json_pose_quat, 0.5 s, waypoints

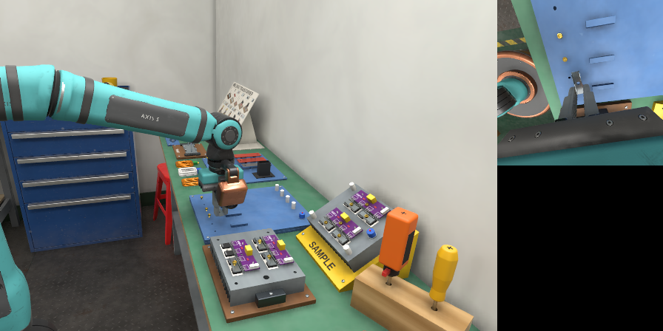R 504 -227 48, 0 1 -100, 79 -61 0, 13. Base. Camera -185 -689 497, 82 45 -36, 49 -87 3
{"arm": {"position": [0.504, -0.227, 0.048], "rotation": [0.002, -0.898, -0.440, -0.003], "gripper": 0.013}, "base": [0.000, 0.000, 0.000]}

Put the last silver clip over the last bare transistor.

{"arm": {"position": [0.377, -0.331, 0.069], "rotation": [0.000, -0.914, -0.406, 0.000], "gripper": 0.009}}
